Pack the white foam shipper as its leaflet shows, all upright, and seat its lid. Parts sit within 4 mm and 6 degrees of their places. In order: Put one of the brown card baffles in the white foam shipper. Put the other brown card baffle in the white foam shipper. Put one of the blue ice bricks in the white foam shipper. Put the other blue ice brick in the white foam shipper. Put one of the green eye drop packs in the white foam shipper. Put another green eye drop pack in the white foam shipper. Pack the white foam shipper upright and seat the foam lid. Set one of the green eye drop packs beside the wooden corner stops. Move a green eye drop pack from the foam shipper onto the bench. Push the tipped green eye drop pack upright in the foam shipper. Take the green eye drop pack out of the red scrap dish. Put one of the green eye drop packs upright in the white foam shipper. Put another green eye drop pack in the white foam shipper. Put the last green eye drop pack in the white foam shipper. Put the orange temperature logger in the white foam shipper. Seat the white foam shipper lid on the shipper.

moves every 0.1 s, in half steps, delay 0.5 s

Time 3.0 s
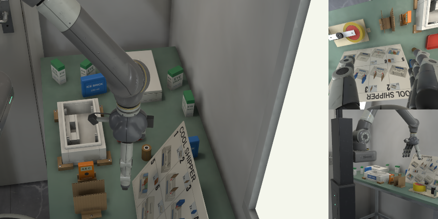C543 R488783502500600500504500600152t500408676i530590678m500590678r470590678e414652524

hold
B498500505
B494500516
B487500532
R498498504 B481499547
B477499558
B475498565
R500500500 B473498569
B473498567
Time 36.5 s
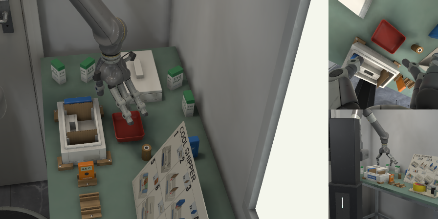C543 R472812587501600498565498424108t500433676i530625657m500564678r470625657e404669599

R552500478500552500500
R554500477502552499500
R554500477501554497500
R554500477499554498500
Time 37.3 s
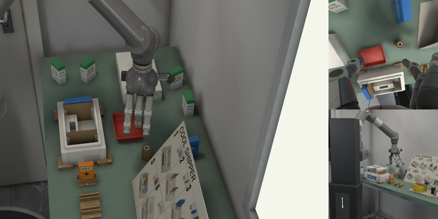C543 R496812577499600498486498401108t500433676i530625657m500564678r470625657e418687606

R553500479500554500500
R552502478502554499500
R553502475501554497500
R554504477501552497500
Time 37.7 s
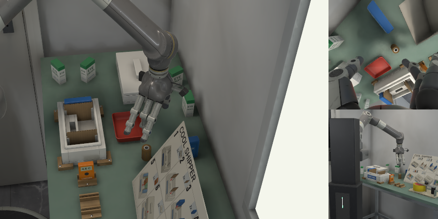C543 R508812572498600498447497415108t500433676i530625657m500564678r470625657e426696606

R552514478501542497500
R549522480500532500500
R533526485500518500500
R516526492501506497500
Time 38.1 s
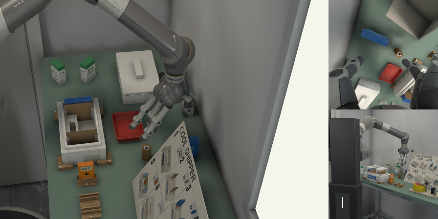C543 R519812567497600499417497445108t500433676i530625657m500564678r470625657e434707604

R504514499
hold
hold
R500500500
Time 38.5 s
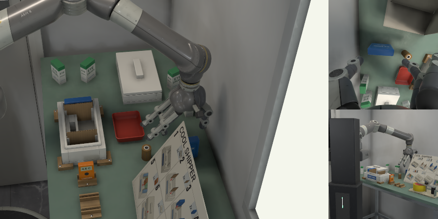C543 R530815563497600499404497472108t500433676i530625657m500564678r470625657e443717598

R500502500
R501510497
R499520496
R499532496
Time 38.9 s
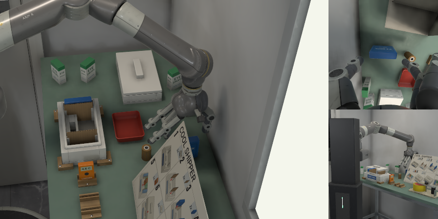C543 R532818562498600499404498473108t500433676i530625657m500564678r470625657e445720596

R499540496
R499538496
R500526500
R498512501
hold
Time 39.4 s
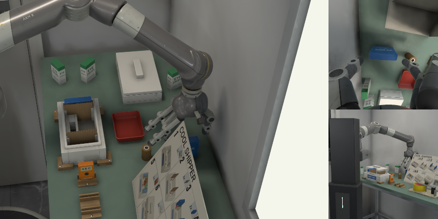C543 R532820562498600499404498473108t500433676i530625657m500564678r470625657e445721596

hold
hold
Rt500505500m500496500
Rt500506500m500495500
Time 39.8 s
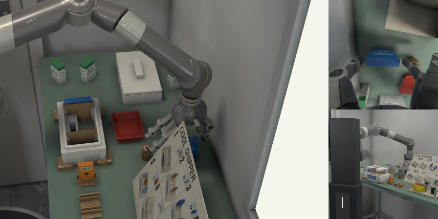C543 R532828561498600499404498473108t500433676i530625657m500564678r470625657e446725595

Rm500495500
Rm500495500
Rt500502500m500495500
Rt500502500m500495500
Rt500503500m500495500
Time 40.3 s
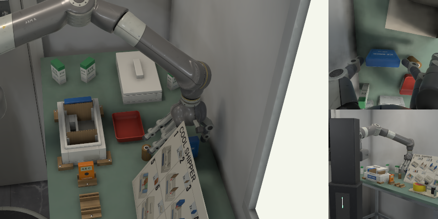C543 R531828561498600499404498473104t500435676i530625657m500562678r470625657e446725596

Rt500504500m500499500
Rt500504500
Rt500502500i500499501m500494500r500499501
Rt500508500i500496504m500484499r500496504
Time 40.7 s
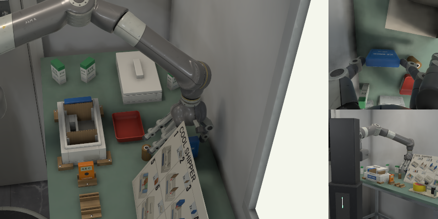C543 R531828561498600499404498473095t500438676i530625657m500556678r470625657e446725596

Rt500514500i500493506m500475497r500493506
R500498500t500515500i500491507m500476497r500491508
R500488500t500518499i500491507m500475497r500491507
R500472500i500494505r500493505e498488501
R500444500i500497502r500494504e492476505
R497418499t500517499r500495503
R487404499i500498501r500495503
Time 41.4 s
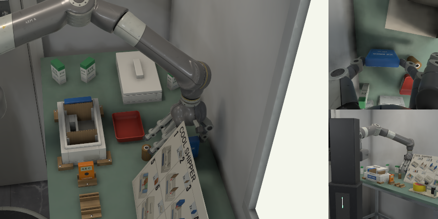C543 R531828561498600499404498473089t500441676i530621661m500553678r470620661e446725596

R471404500i500497502r500494503
R444420498i500496502r500494503
R420442498499502503500r500494503
R402468497i500498501r500494503
